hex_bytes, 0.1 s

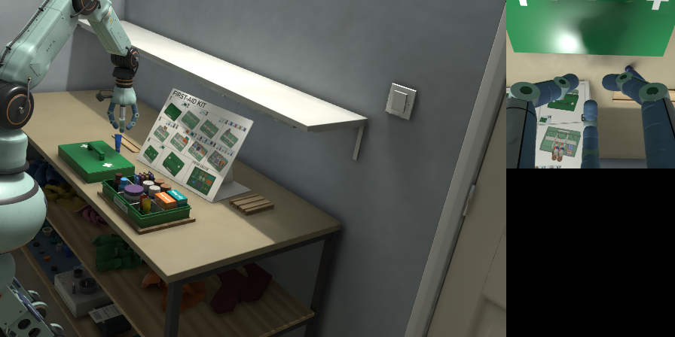R -386 642 1825, 1 100 -1, -18 1 98, 31, tips 0 -24 147, 20 12 146, -20 11 146. Base. Camera 779, 5 38 93, 99 -14 0

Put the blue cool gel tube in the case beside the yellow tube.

84D92B8278037FD854C69800800800800800800800800800800800800
